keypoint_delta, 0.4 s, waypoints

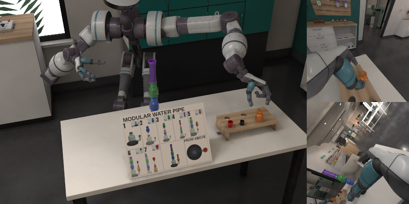R -347 909 1759, 95 11 -28, -29 13 -95, 119, tips 21 -14 152, 30 130 154, 6 130 155. L 534 1049 1588, 5 84 -55, -100 0 -9, 44, tips 22 -14 153, 22 -102 155, 9 -55 93. Base. Camera 1979, -2 54 84, 100 4 0

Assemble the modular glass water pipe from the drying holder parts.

R500500500500500500500501500t500500500i500500500m500500500 L501521485512499500487499498t499493500i500506500m500500500 B500500500
